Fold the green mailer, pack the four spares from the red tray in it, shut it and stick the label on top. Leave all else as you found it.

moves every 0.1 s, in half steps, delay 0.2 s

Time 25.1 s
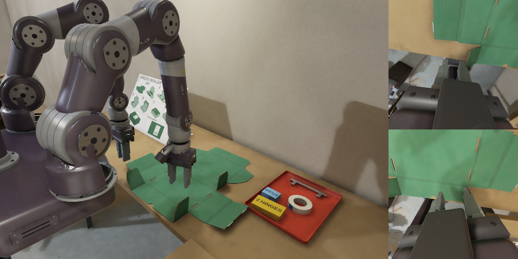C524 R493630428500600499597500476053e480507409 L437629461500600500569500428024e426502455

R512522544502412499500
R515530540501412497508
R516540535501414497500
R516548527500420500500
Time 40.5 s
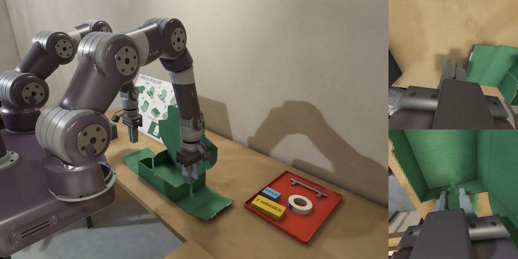C524 R502635438501600501572499570028e485515413 L434638515500600500570500428010e417519487

L531560482
L527526484
L528476476502500499500
L534434468504500495500
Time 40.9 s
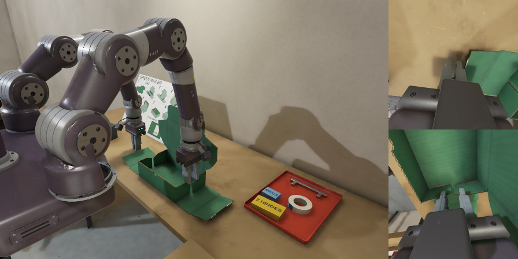C524 R502635438501600500572499570028e485515413 L438649512501600499570499429010e422528487

L546430452512502488500
L555446439519502482506
L549454445520500479500
L536456460519500477500
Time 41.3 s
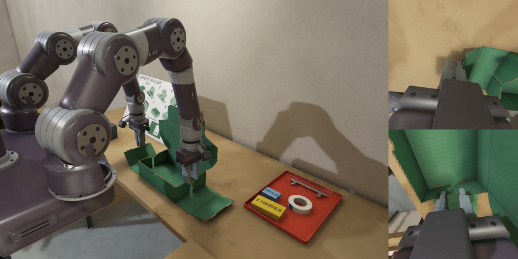C524 R502635438501600501572499570028e485515413 L446638505506600506570500429010e425515478

L528458469517502478520
L528466469517502478500
L531472465514502477500
L530482464513502478520
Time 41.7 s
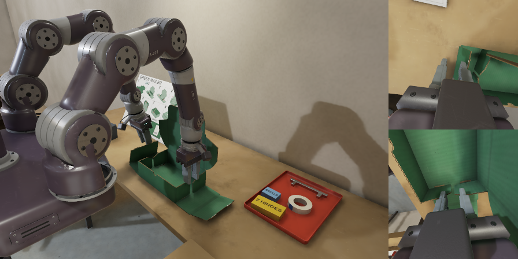C524 R502634438501600501572499570029e485515413 L454629498522595520570499428035e418512462

L530492464515502479500
Re502510503 L527502463518500483520e484522454
Re501510502 L530514461519498484500e525510480
L532524460520498486500
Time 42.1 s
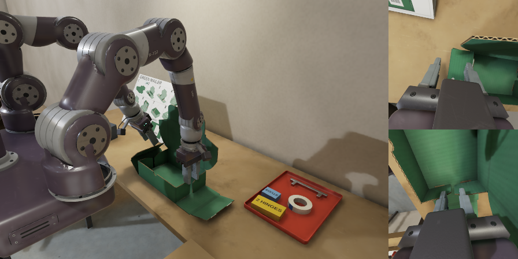C524 R502635438501600501572499570028e485515413 L460626491537587532569497428069e409518448

L522520471513498490500
L507510484505500497500
hold
hold
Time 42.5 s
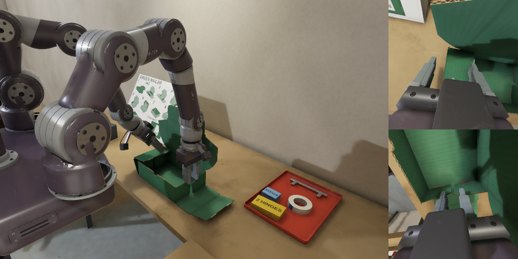C524 R502635438501600501572499570028e484515413 L465629485543580542570500429074e415520446

hold
L500502500500500500500
L502504499494500494500
L500508500482500481500
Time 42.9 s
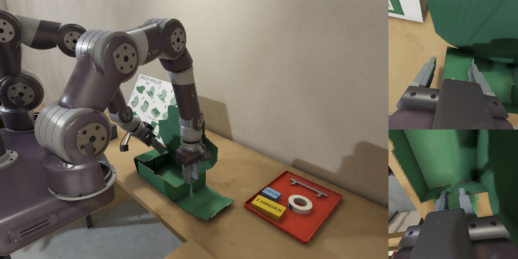C524 R502635438501600501572499570028e484515413 L465630485543580542570500429074e415520446

L498512501471500471500
L506510487470502474506
L524500467481502483500
L532500467500500500460
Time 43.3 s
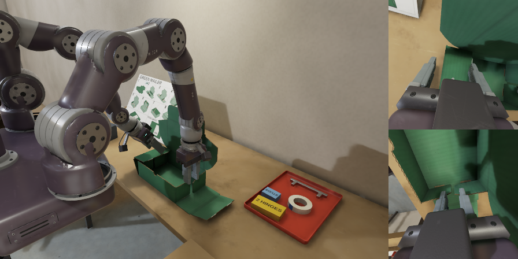C524 R502634438501600501572499570028e484515413 L465631485554578531569480430074e411523450

L523516479520500518460
L514532492528500528500
L512548497524502525490
L511558503516504516490
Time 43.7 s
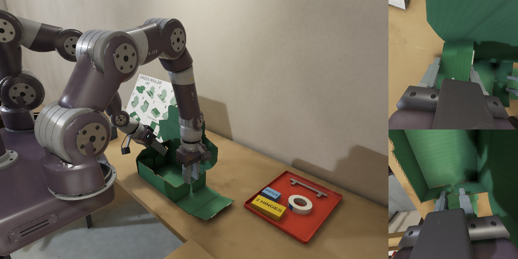C524 R502634438501600501572498570028e485515413 L469632480551579535570486430055e416524445

L507564508506506506490
L499556510499504498490
R505502504498500501500 L505502501497500499490
L511500496496500498490
